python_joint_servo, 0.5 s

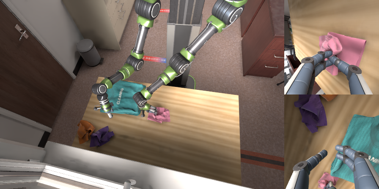R joints 26 26 86 34 -84 128, 636 -422 944, 7 0 -100, -86 -50 -6, 20, tips 0 -19 145, 12 18 147, -12 18 147. L joints -44 48 28 -1 -76 134, 536 -124 832, 0 66 -76, 0 -76 -65, 0, tips 0 2 144, 12 -7 146, -12 -2 144. Torso joints 648. Base. Camera 951 5 2022, -41 -19 -89, -21 97 -11
right.servo_j([0.458, 0.457, 1.505, 0.594, -1.472, 2.236])
right.gripper.move(0.020)
right.move_thumb(0.000, -0.019, 0.145)
right.move_index(0.012, 0.018, 0.147)
right.move_middle(-0.012, 0.018, 0.147)
left.servo_j([-0.767, 0.843, 0.483, -0.015, -1.332, 2.345])
left.gripper.move(0.000)
left.move_thumb(0.000, 0.002, 0.144)
left.move_index(0.012, -0.007, 0.146)
left.move_middle(-0.012, -0.002, 0.144)
torso.move(0.648)
base.move(0.000, 0.000, 0.000)

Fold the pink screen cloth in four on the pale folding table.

right.move_thumb(0.000, -0.020, 0.146)
right.move_middle(-0.012, 0.019, 0.147)
left.servo_j([-0.776, 0.929, 0.293, -0.027, -1.236, 2.359])
left.move_thumb(0.000, -0.024, 0.126)
left.move_index(0.012, 0.016, 0.134)
left.move_middle(-0.012, 0.014, 0.135)
